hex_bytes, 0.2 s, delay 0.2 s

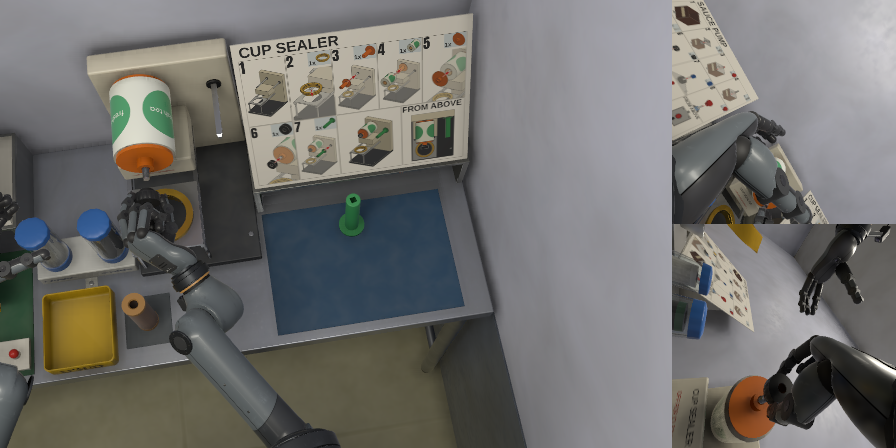R -311 1166 495, -16 0 99, -76 -63 -12, 24, tips 16 15 124, 25 66 125, 6 45 64, -14 42 56. L -450 1024 390, 73 -16 66, 66 -9 -75, 96, tips 17 13 122, 29 -106 123, 6 -107 125, -18 -107 121. Base. Camera 2228, 1 93 36, 100 -1 0

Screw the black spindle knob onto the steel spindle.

7FC7F9836800800800EA2800800800800800800800800800800800800800800800800800800000800800800800800800800800800800800800800800800
